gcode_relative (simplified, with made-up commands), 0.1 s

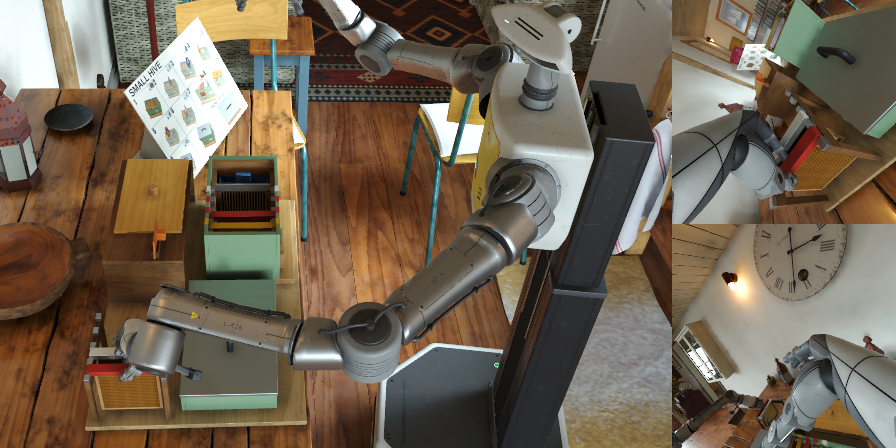R 604 -221 571, -15 92 -37, 96 23 18, 104, tips 9 -10 133, 25 112 135, 7 113 135, -11 113 131. L 778 446 151, 46 5 -89, -17 99 -3, 10, tips 15 -31 135, 17 -68 135, 7 -47 80, -11 -44 71. Base. Camera 381 1365 1379, 2 -75 -67, -99 -9 6

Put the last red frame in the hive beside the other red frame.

T2 G91 G1 X0.0 Y-0.6 Z-0.3 A0.0 B0.0 C0.0 S11.8
T2 M100 (index) -0.6 -1.1 0.5
